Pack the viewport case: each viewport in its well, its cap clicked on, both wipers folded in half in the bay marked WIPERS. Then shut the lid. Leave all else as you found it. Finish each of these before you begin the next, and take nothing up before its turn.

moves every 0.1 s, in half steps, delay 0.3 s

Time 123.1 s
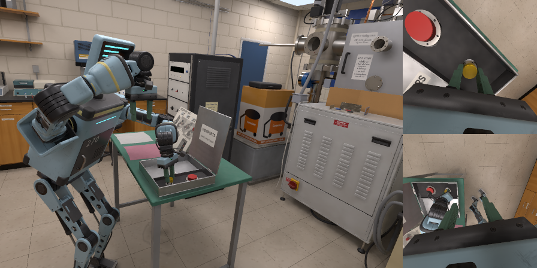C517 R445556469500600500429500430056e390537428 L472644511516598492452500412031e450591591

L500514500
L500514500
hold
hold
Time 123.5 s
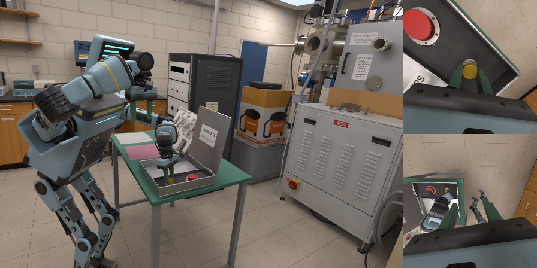C517 R445556469500600500429500430056e390537428 L471646511516598492452500412031e449592591

hold
L498508501
L498516501
L500518500
L500526500
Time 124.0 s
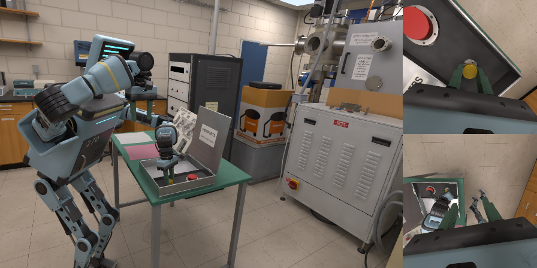C517 R445556469500600500429500430056e390537428 L471647511516598492452500412031e449593591

L500530500
L500532500
hold
hold
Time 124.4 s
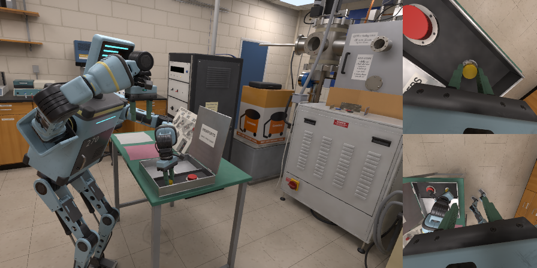C517 R445556469500600500429500430056e390537428 L472647511516598491453500412031e449594591

L498520501
L498510501
L498502501
L498494501
hold
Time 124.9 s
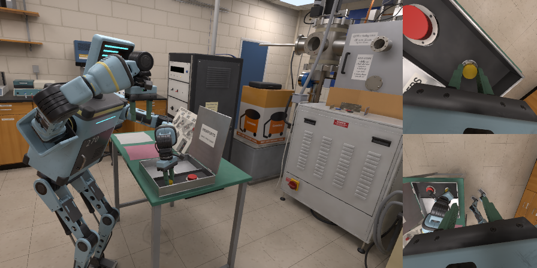C517 R445556469500600500429500430056e390538428 L472648511516598491453500412031e449594591

hold
hold
hold
hold
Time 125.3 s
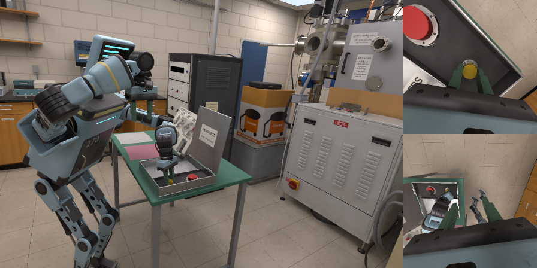C517 R445556469500600500429500430056e390537428 L472647511516598492452500412031e449593591

L500500500
L500502500
L500504500
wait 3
L500500500500500500515
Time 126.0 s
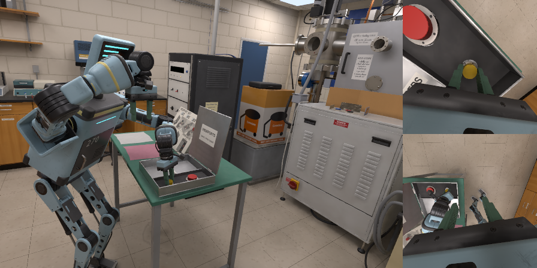C517 R445556469500600500429500430056e390537428 L472647511516598492452500412031e449593591

hold
hold
hold
R494508508500496500500 L498494501
R486522526500488500500 L496484501
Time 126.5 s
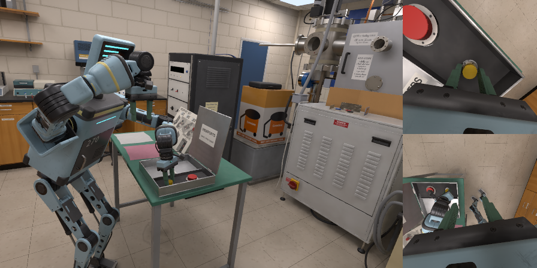C517 R445556469500600500429500430056e390537428 L472647511516598492452500412046e449593591

R475536545500480500500 L495472504
R467548558500474500500 L495464504
R462556568500470500500 L495458504
R462560573500468500500 L493456505
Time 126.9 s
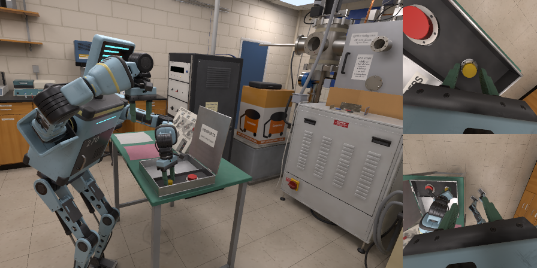C517 R443560473500600500433500425056e390539427 L471645511516598492452500412046e450592591

R465562576500468500500e521510512 L495458510501498502500
R469562576501470502500e525508517 L499458515501496502500
R474564577501474502500e534510526 L505466526501494504500
R480566577500480500500e540514530 L510474535502492506500
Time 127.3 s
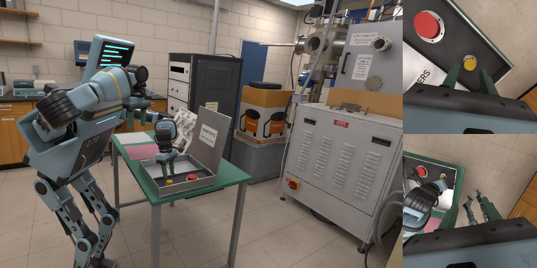C517 R435572488501600499453500412056e394542428 L470636513516598492453500412046e451587593

R486566577500484500500e543512538 L513484538504490505500
R491568577503486501500 L516492541504488505500
R497568577502488499500 L517498543502486506500
R502568578500490500500 L520502544503486508500
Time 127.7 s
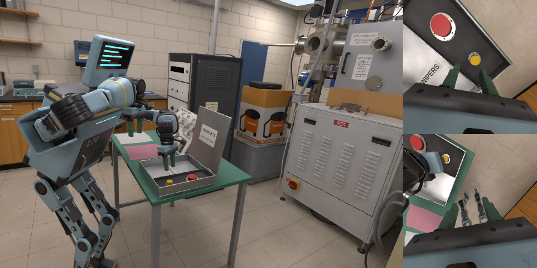C517 R429587505500600499469499405056e403545435 L471628519513599493457500410046e452584598

R506568578500492500500 L519504542503488508500
R508568578502494499500e542520566 L519504542502488506500
R507568576502496499500 L519504542502486506500
R509568575500496500500 L518504540502488506500
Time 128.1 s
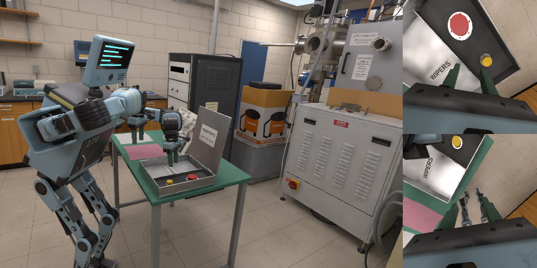C517 R428602522500600499478499402056e414550449 L475628528509600497467500406046e452584604

R509568575500496500500 L519506542503488508500
R509566575500496500500 L519506542503488508500
R508560567 L515504537502488506500
R508548552502498499500 L512502528501490504500
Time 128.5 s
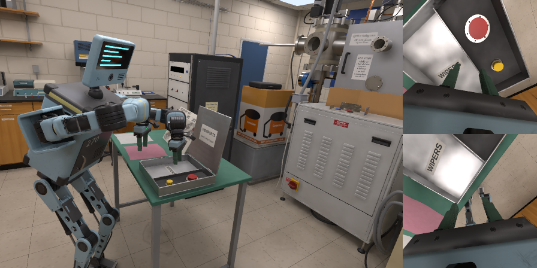C517 R430617539500600499482499402056e422556465 L479629537504600499476500403046e452585610

R505530532 L508502516
R502512512
L501500502
hold
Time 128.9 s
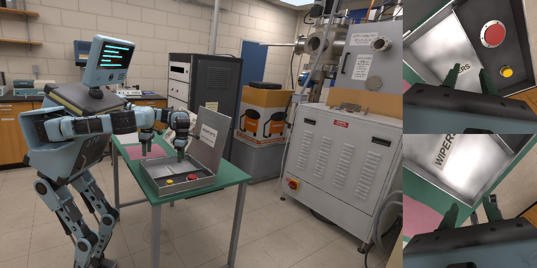C517 R432629553500600500484500401056e426563477 L482630545500600500484500401046e452585614

hold
B499500503
B497501512
B494503525
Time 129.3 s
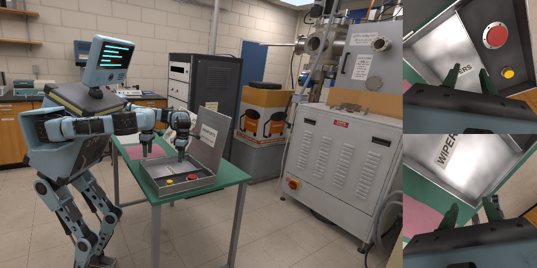C517 R432630553500600500484500401056e426563477 L482630546500600500484500401046e452585615

B492504537
L499498503 B489504548
B486505558
B484506566
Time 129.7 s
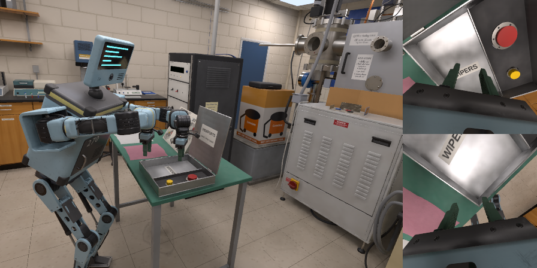C517 R429630561500600500490500400056e429563484 L480630557500600500490500400046e445585624

B484506570
B483506574
B483506574
B483506572
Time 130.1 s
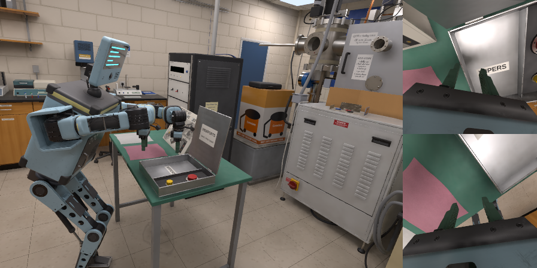C517 R419630581500600500510500401056e433563506 L469630587500600500510500401046e422585646

B484506568
B486506561
B488505552
R502500499 B490504542
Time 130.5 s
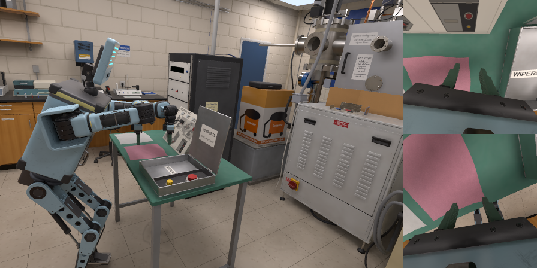C517 R403630602500600500532500405056e434563531 L451630618500600500532500405046e391585665

B493503531
B496502518
hold
hold
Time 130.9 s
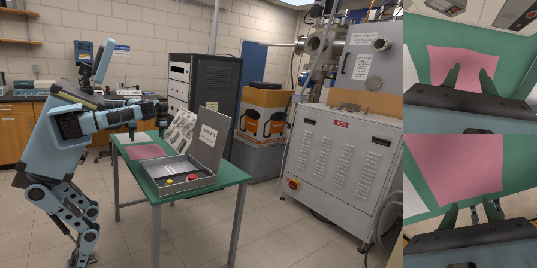C517 R391630612500600500545500411056e431563547 L436630635500600500545500410046e371585674

hold
hold
hold
R500524500 L503522503500500500511
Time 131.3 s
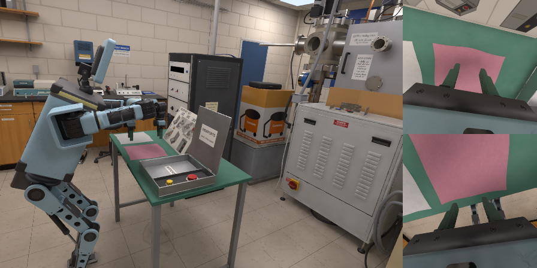C517 R390630613500600500545500411056e431563548 L435630636500600500545500411046e370585674

R501550497 L508548504500498500500
R501572497500498500500 L510572505
R501580497 L510580505
R501574497500498500500 L506572504
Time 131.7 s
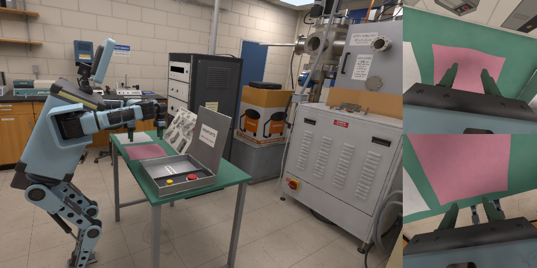C517 R390635613500600500545500411056e431566548 L436635637500600500546500411057e370588674

R500558500 L501556502
R500542500 L500542500
R500532500 L499532498
R500516500 L500516500
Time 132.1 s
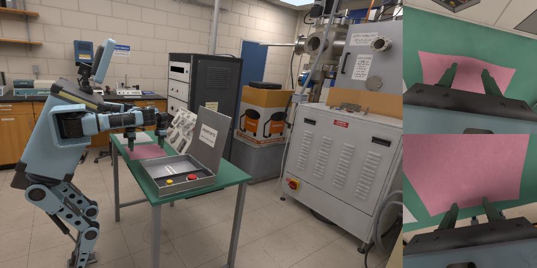C517 R390651612500600500547500412056e431575550 L437650638500600500546500411057e369595672

L500512500
hold
hold
R500508500500500500490 L500510500500498500490
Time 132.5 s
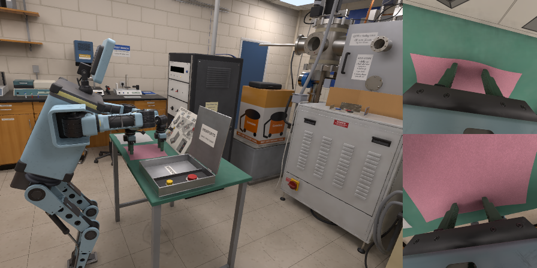C517 R390654612500600500547500412056e431577550 L437653637501600500546500411057e369596672

R500508500500500500490 L500508500500498500490
R502510499500500500490 L500510500501500502490
R502512499500500500490 L500512500501500502490
R502512499500500500490 L500512500500500500490
R500512500500500500490 L499512503500500500490
R501512502500500500490 L499512503501500502490
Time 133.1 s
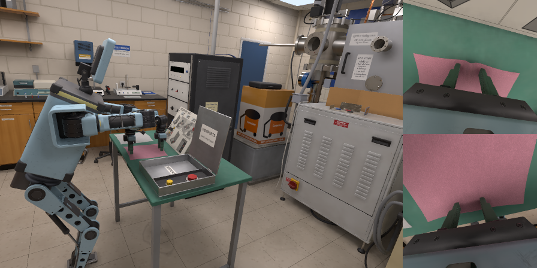C517 R390654612500600500547500412039e431577550 L437653637501600500547500412039e369596672

R502512499500500500490 L499512503501500502490
R502512499500500500490 L499512503500500500490
R502512499500500500490 L499512503500500500490
R501512502500500500491 L499512503499500503492
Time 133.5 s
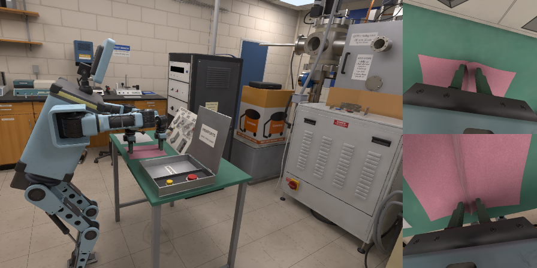C517 R390654612500600500547500412022e431577550 L437653637501600500547500412020e369596672

R502510499500500500494 L499510503499500503495
R502504499500500500495 L500506500
R502498499 L500498500
R502492499 L500492500
